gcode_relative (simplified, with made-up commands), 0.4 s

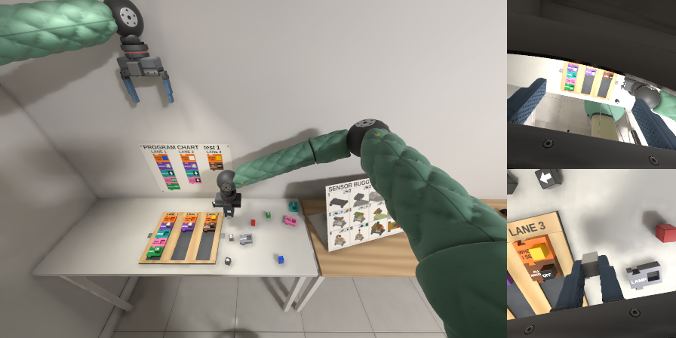R 637 119 83, -5 5 -100, 1 -100 -5, 19. L 756 352 575, 0 0 -100, 0 -100 0, 110. Camera 151 5 758, 77 0 -63, 0 -100 0

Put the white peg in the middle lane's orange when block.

T1 G91 G1 X8.9 Y108.8 Z-1.3 A1.3 B1.4 C-0.1 S0.0
T2 G91 G1 X-0.1 Y0.7 Z-0.1
